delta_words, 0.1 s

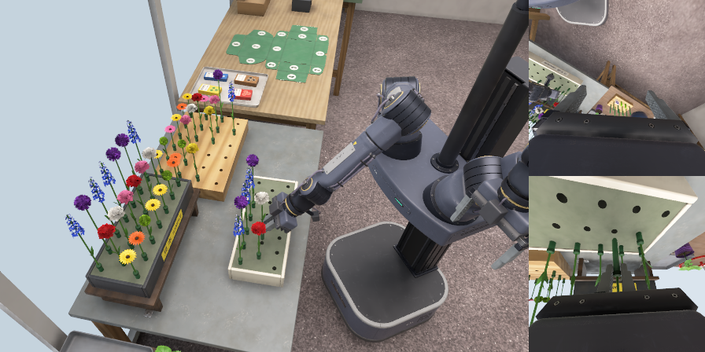R 3 1020 684, -67 74 -6, 9 0 -100, 14. L 437 679 430, -17 98 -7, 37 0 -93, 110. Base. Camera 1914, 1 75 66, 100 -1 0

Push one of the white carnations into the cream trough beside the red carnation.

R down 4 tipaway 0 close 1 L right 0 B500500500
